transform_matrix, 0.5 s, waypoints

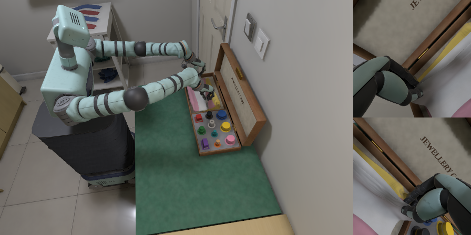R 735 -111 84, 0 0 -100, 100 0 0, 0, tips 13 31 104, 18 43 105, 4 45 105. L 736 81 83, 0 0 -100, -100 0 0, 1, tips 13 -31 104, 17 -43 105, 4 -44 105. Base. Camera 534 -813 883, 3 60 -80, 99 -13 -7
right matrix: 0.001 1.000 -0.002 0.735 1.000 -0.001 0.002 -0.111 0.002 -0.002 -1.000 0.084; gripper: 0.000; thumb: 0.013 0.031 0.104; index: 0.018 0.043 0.105; middle: 0.004 0.045 0.105
left matrix: -0.003 -1.000 -0.003 0.736 -1.000 0.003 -0.002 0.081 0.002 0.003 -1.000 0.083; gripper: 0.001; thumb: 0.013 -0.031 0.104; index: 0.017 -0.043 0.105; middle: 0.004 -0.044 0.105
base: 0.000 0.000 0.000

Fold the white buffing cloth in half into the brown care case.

right matrix: 0.002 1.000 0.000 0.739 1.000 -0.002 0.002 -0.112 0.002 0.000 -1.000 0.080; thumb: 0.014 0.042 0.099; index: 0.017 0.036 0.102; middle: 0.004 0.041 0.103
left matrix: -0.003 -1.000 -0.001 0.740 -1.000 0.003 -0.002 0.080 0.002 0.001 -1.000 0.081; gripper: 0.000; thumb: 0.014 -0.041 0.100; index: 0.017 -0.036 0.102; middle: 0.003 -0.041 0.103
base: 0.000 0.001 0.000
